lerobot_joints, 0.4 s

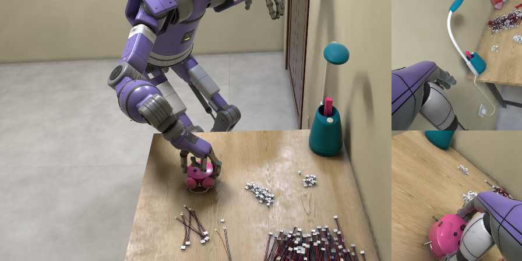R joints 92 54 -28 58 79 -75 -48, 631 -463 33, 5 -8 -100, 83 56 0, 71, tips 16 7 125, 23 94 127, 6 91 125, -10 40 60. L joints 157 21 -75 108 88 -104 86, 455 -15 313, 0 0 -100, -100 0 0, 96, tips 15 12 123, 21 -106 124, 4 -106 125, -13 -107 122. Torso joints 247. Camera 1414 -1057 913, -64 49 -60, 65 75 -9
{"right_j1.pos": 91.8, "right_j2.pos": 54.3, "right_j3.pos": -28.0, "right_j4.pos": 58.1, "right_j5.pos": 78.6, "right_j6.pos": -74.8, "right_j7.pos": -47.7, "right_grip.pos": 74, "right_thumb_x.pos": 15.9, "right_thumb_y.pos": 6.8, "right_thumb_z.pos": 125.0, "right_index_x.pos": 22.6, "right_index_y.pos": 93.6, "right_index_z.pos": 127.2, "right_middle_x.pos": 5.5, "right_middle_y.pos": 91.1, "right_middle_z.pos": 125.2, "right_ring_x.pos": -10.1, "right_ring_y.pos": 40.2, "right_ring_z.pos": 60.5, "left_j1.pos": 157.4, "left_j2.pos": 20.8, "left_j3.pos": -74.7, "left_j4.pos": 108.2, "left_j5.pos": 88.0, "left_j6.pos": -104.3, "left_j7.pos": 86.4, "left_grip.pos": 100, "left_thumb_x.pos": 15.1, "left_thumb_y.pos": 12.0, "left_thumb_z.pos": 123.1, "left_index_x.pos": 21.1, "left_index_y.pos": -105.7, "left_index_z.pos": 124.2, "left_middle_x.pos": 4.0, "left_middle_y.pos": -106.2, "left_middle_z.pos": 125.3, "left_ring_x.pos": -12.5, "left_ring_y.pos": -106.9, "left_ring_z.pos": 121.6, "t1.pos": 247.3}

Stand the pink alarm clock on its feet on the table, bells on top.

{"right_j1.pos": 85.0, "right_j2.pos": 60.8, "right_j3.pos": -30.9, "right_j4.pos": 79.6, "right_j5.pos": 71.0, "right_j6.pos": -64.9, "right_j7.pos": -33.6, "right_grip.pos": 58, "right_thumb_x.pos": 16.9, "right_thumb_y.pos": 38.8, "right_thumb_z.pos": 120.3, "right_index_x.pos": 22.2, "right_index_y.pos": 83.7, "right_index_z.pos": 128.3, "right_middle_x.pos": 5.9, "right_middle_y.pos": 70.3, "right_middle_z.pos": 122.0, "right_ring_x.pos": -10.1, "right_ring_y.pos": 41.3, "right_ring_z.pos": 57.8, "left_j1.pos": 157.5, "left_j2.pos": 20.8, "left_j3.pos": -74.6, "left_j4.pos": 108.2, "left_j5.pos": 88.0, "left_j6.pos": -104.3, "left_j7.pos": 86.4, "left_grip.pos": 100, "left_thumb_x.pos": 15.1, "left_thumb_y.pos": 12.0, "left_thumb_z.pos": 123.1, "left_index_x.pos": 21.1, "left_index_y.pos": -105.7, "left_index_z.pos": 124.2, "left_middle_x.pos": 4.0, "left_middle_y.pos": -106.2, "left_middle_z.pos": 125.3, "left_ring_x.pos": -12.5, "left_ring_y.pos": -106.9, "left_ring_z.pos": 121.6, "t1.pos": 247.0}
